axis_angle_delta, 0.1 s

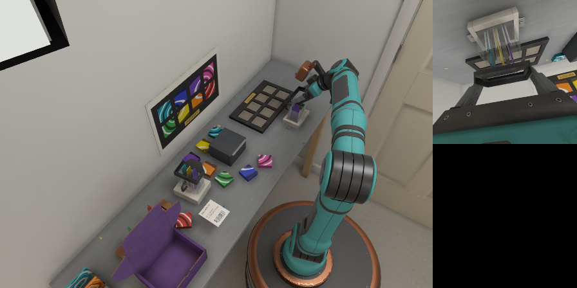R -123 -496 145, 39 -52 -76, 83 56 5, 96. Base. Camera 519 373 1073, -18 -62 -77, -94 34 -5

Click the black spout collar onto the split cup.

position: 0.0 0.1 -0.5; rotation: -0.06 -0.80 0.60 0.4; gripper: 8.7
base: 0.0 0.0 0.0
